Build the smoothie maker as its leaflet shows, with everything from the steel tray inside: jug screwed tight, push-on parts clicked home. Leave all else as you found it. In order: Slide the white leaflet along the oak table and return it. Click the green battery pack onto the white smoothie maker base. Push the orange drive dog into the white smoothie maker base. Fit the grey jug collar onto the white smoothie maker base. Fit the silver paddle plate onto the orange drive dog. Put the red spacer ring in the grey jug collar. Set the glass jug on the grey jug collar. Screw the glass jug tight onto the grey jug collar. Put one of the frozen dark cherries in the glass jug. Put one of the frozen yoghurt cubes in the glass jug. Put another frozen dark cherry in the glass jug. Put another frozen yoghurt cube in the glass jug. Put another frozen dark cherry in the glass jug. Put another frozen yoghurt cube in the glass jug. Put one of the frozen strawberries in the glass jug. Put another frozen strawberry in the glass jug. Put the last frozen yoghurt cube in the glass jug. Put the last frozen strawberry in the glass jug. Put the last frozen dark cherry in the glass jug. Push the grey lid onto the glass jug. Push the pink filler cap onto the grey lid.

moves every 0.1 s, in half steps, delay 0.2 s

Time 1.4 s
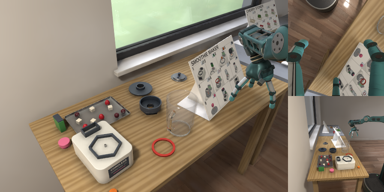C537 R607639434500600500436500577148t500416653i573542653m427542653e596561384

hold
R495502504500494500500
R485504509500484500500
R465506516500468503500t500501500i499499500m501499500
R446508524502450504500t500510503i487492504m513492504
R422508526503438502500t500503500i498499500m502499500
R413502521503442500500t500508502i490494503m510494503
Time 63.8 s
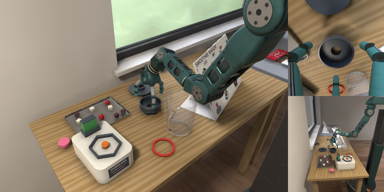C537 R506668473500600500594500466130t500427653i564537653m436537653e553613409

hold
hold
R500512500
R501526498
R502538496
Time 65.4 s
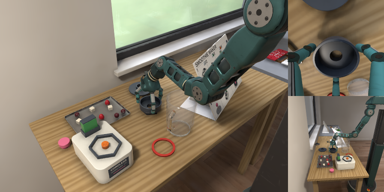C537 R506677473500600500594500466107t500437653i553531653m447531653e553614409

hold
R500488500
R498472499
R495452491500496500500
R488436477500492500500
R472434449500480500500
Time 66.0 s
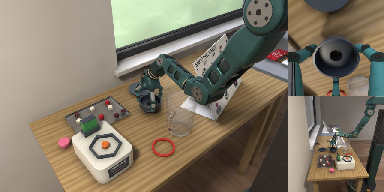C537 R505674473500600500594500466106t500438653i553531653m447530653e553614408

R456438420498468499500
R446446400498460499500
R440452393498458499500
R440460388498456499500
R440460387497456501500
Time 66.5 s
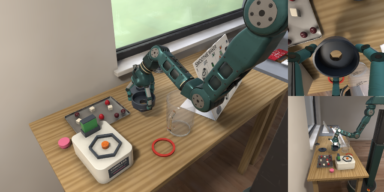C537 R496658455500600501600500490106t500439653i553531653m447530653e552616402

R440464387497456501500
R440464387497456501500
R439468386497454501500
R438474383497454501500
R438484383498456499500
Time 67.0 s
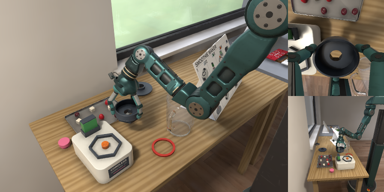C537 R480648425500600500595500530106t500438653i553531653m447530653e546617395

R439492390498458499500
R446504404500462500500i479489499m521489499
R456514422500470500500i479489499m521489499
R469516447500480500500i479489499m521490499
R481510470500488500500i479489499m521490499
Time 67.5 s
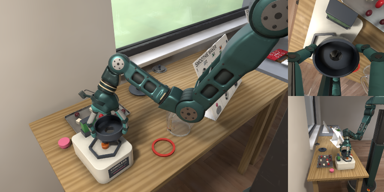C537 R465646397501600500578499563106t500438653i553531653m447530653e536614388

R493504486i479489499m521490499
Ri479489499m521490499
Ri479489499m521490499
Ri478489499m521490499
R500500500i478489499m521490499
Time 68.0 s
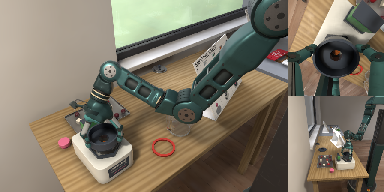C537 R461648391501600501573499569106t500438653i553531653m447530653e533613386

R500506500501500503500i478489499m521490499
R502512501501498503500i479490499m521490499
R502520501i479490499m521490499
R502524501i478490499m521490499
R502520501i478490499m521490499
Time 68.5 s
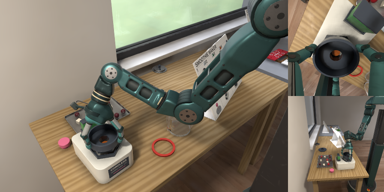C537 R461650391500600501572499569106t500438653i553531653m447530653e534613386

R500512500i478490499m521490499
R500506500i478490499m522490499
Ri478490499m522490499
Ri478490499m522490499
Ri478490499m522490499
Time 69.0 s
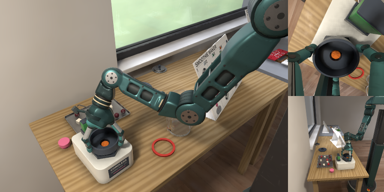C537 R462654391500600501572499569106t500438653i553531653m447530653e535614385

Ri478490499m522490499
R500506500i478490499m522491499
R500516500i478490499m522491499
R500522500i478490499m522491499
R502528501i478490499m522491499
R500528500
R500526500501500498500
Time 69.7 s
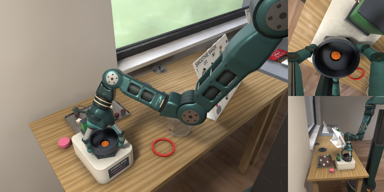C537 R462655391499600501572500569106t500439653i553531653m447530653e535614385

hold
hold
R500514500
R500502500
R500496500
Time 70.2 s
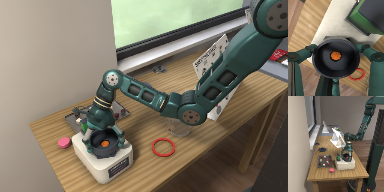C537 R462655391499600501572500569106t500439653i553530653m447530653e536614385

R500492500
R500492500
hold
hold
Rt500506500i490494500m510494500
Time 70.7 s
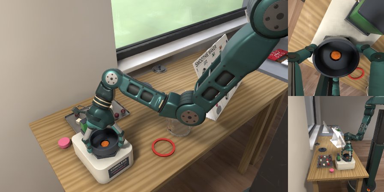C537 R462655391500600501572499569106t500438653i553531653m447530653e536614385

Rt500501500i499500500m499500500
Rt500499500i501500500
Rt500498500i501501500m499501500
R502498501t500497500i502501500m499500500
Rt500497500i502501500m499501500
Rt500495500i504503500m496502500
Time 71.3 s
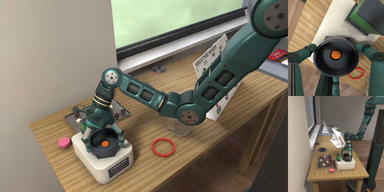C537 R461654391499600501572500569110t500437653i555532653m445532653e535614385

Rt500496499
hold
Ri501501499m499501499
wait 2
R500490500
R500472500
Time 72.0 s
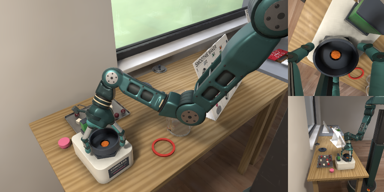C537 R462654391500600501572499569120t500431652i559534653m441534652e536614385

R496450505500498500500t500503500i498499500m503498500
R488430517501492498500t500509501i490494501m510494501
R482430525499486497500t500503500i497498500m503498500
R481450529499484497500t500508501i490494501m510494501
R486476522499488497500t500497500i503502500m496502500
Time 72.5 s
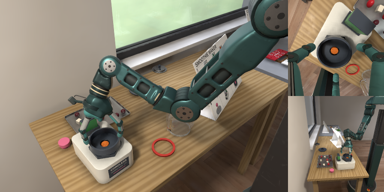C537 R460642393500600502569499572109t500437653i554531653m446531653e532612387

hold
R499498502t500496499
hold
hold
hold
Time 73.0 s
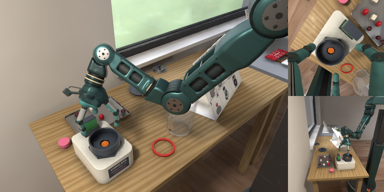C537 R458638397501600501564499577113t500435653i556532653m444532653e525607391

hold
B500500494
B500500485
B500500473
R503498503 B500500462
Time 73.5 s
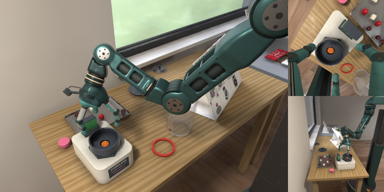C537 R458638398501600501565498576113t500435652i556532653m444533653e525607391

B500500452
B500500443
B500500435
B500500429
R502500500 B500500424
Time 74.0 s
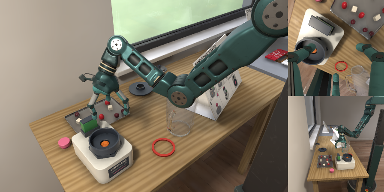C537 R467637418501600501577499564113t500435652i556532653m444533653e531607399

B500500420
B500500418
B500500418
R500500500 B500500419
B500500421
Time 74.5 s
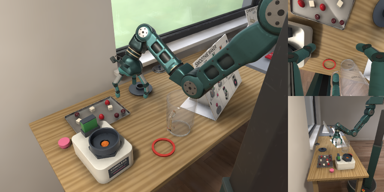C537 R489637447501600500592499540113t500435652i556532653m444533653e544607411

B500500426
B500500431
B500500439
B500500448
R497500499 B500500457
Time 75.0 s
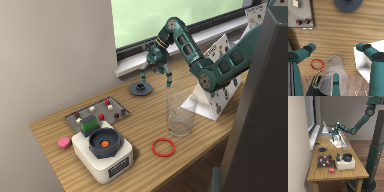C537 R514638467501600500599499516113t500435652i556532653m444533653e561607419

B500500467
B500500477
B500500489
R497500499 B502500501
B507500513
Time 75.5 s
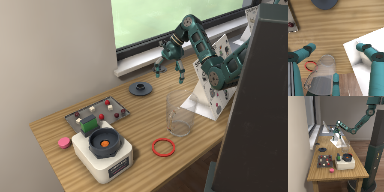C537 R531638476501600500600499501113t500435652i556532653m444533653e570607421

B513500526
B520501538
R500502504 B526501549
B531501557
B535502564
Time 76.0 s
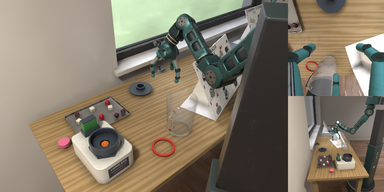C537 R524637477501600500600499509113t500435652i556532653m444533653e568607424

R498500501 B539503572
B541503576
B543503579
B544503580
B544503580
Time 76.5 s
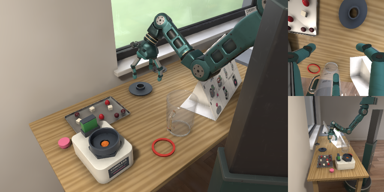C537 R501637478501600500594499534113t500435652i556532653m444533653e557607438

B543503578
B540503573
B537503568
B532502559
B528502550
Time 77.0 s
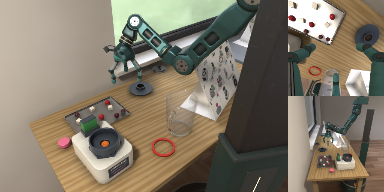C537 R476638473501600500581499559113t500435652i556532653m444533653e541607449

B523501540
B517501529
B510501518
R503498499
R504498499
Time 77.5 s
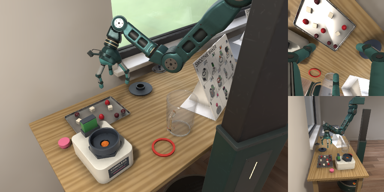C537 R463638467501600501571499571113t500435652i556532653m444533653e530607454

hold
hold
hold
hold
hold
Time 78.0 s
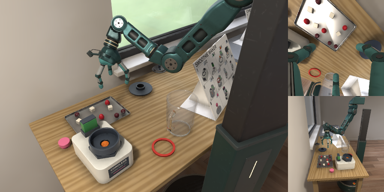C537 R463637466501600501570499571113t500435652i556532653m444533653e529607455

hold
R502500501 B500500500
R503508510500494500500
R504518525500484500500t500503500i499499499m502499499
R508534551501470498500t500506500i498499500m502499500
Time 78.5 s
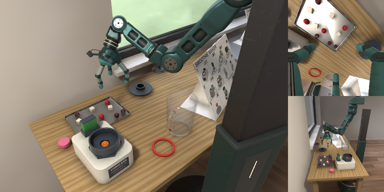C537 R463638467501600501570499571113t500435652i556532653m444533653e529607455

R513548574501458498500t500511500i492495500m508495500
R514558587501448498500t500504500i497498500m503498500
R517562593503444499500i496498500m504498500
R520558589503444499500i496498500m504498500
R524554584503444499500t500503500
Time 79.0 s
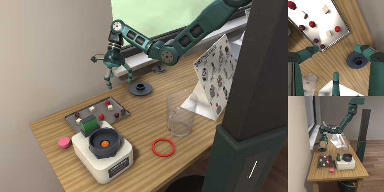C537 R466649483502600502541497591100t500443652i551529653m449529653e528604463

R529546582504440499500t500507500i496498500m504498500
R535538578506436502500t500503500i496498500m504498500
R543530572505432504500t500503500i496498500m504498500
R551522568505426504500t500502500m504498500
R556516566506422502500t500509500i490494499m510494499
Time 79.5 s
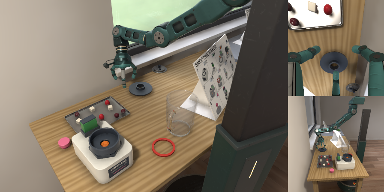C537 R473662505500600506488494599090t500447652i546526653m454527653e521590477

R556512564506420500500t500504500i496498500m504498500
R558508564506418500500t500505500i496497500m504498500
R558504564505418498500t500505500i496498500m504498500
R557504562506418496500
R556502564504418495500t500505500i496497500m504498500
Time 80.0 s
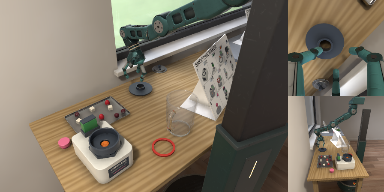C537 R488665523493599507426490567075t500453652i539523653m461523652e522582486

R558504566504418493500t500505500i496498500m504498500
R554502570504416493500t500505500i496498500m504498500
R556506572506414494500t500505500i496498500m504498500
R553506573506414494500t500503499i495497499m504497499
R553506573508414494500t500502500i499499500m501499500
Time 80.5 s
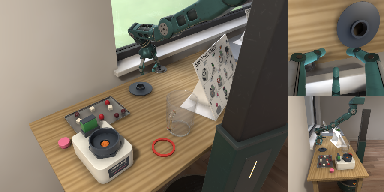C537 R502666538493600504400493506061t500461652i534519652m466519652e529586489

R552506575511416498500t500505500i496498500m504498500
R552508577515416499500t500504501
R547510578519418500500t500504500i496498500
R540512575521426501500t500505500i496498500m504498500
R530512565522438503500t500504500
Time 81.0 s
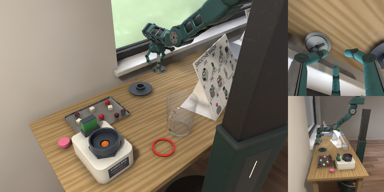C537 R517668560493600506430500429049t500467653i528516652m471516652e541596488

R517510548517458506500t500504499i496497499m504497499
R507508530513476505500t500501500i499499500m501500500
R499504515508488503500t500504499i496497499m504498499
R499502504503496503500t500509497i490494496m510494496
Rt500499501i501500501m500500501
